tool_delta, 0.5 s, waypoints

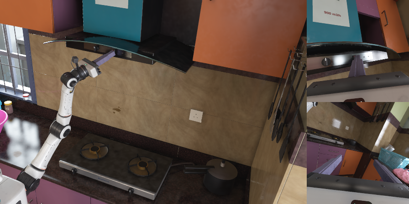R -377 1068 352, 74 7 67, 67 -21 -72, 128. L -175 413 1333, 69 -38 61, 66 0 -75, 0. Camera 2130, 4 45 89, 100 -9 0

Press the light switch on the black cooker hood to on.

R501500501500500500500 L494492514499500499501
